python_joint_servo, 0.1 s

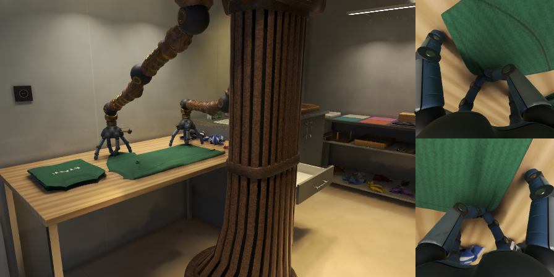R joints -7 24 15 67 -6 -91 23, 718 -266 817, 0 0 -100, 87 -50 0, 0, tips 0 -12 177, 116 0 177, 0 6 174, -115 0 177. L joints -4 57 43 10 -39 -64 -3, 837 236 817, 0 0 -100, -100 -1 0, 0, tips 0 11 176, 117 0 177, 0 -8 174, -116 0 177. Torso joints 550. Base. Camera -822 1088 1319, 68 -70 -22, -71 -70 0
right.servo_j([-0.123, 0.427, 0.255, 1.174, -0.105, -1.583, 0.407])
right.gripper.move(0.000)
right.move_thumb(0.000, -0.012, 0.177)
right.move_index(0.116, 0.000, 0.177)
right.move_middle(0.000, 0.006, 0.174)
right.move_ring(-0.115, 0.000, 0.177)
left.servo_j([-0.074, 0.993, 0.751, 0.178, -0.688, -1.123, -0.053])
left.gripper.move(0.000)
left.move_thumb(0.000, 0.011, 0.176)
left.move_index(0.117, 0.000, 0.177)
left.move_middle(0.000, -0.008, 0.174)
left.move_ring(-0.116, 0.000, 0.177)
torso.move(0.550)
base.move(0.000, 0.000, 0.000)

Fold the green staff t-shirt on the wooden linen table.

right.servo_j([-0.124, 0.426, 0.255, 1.177, -0.105, -1.586, 0.407])
right.move_thumb(0.000, 0.015, 0.157)
right.move_middle(0.000, -0.027, 0.146)
right.move_ring(-0.116, 0.000, 0.177)
left.servo_j([-0.086, 0.980, 0.745, 0.209, -0.671, -1.136, -0.063])
left.move_thumb(0.000, -0.015, 0.157)
left.move_index(0.116, 0.000, 0.177)
left.move_middle(0.000, 0.026, 0.145)
left.move_ring(-0.116, 0.000, 0.176)
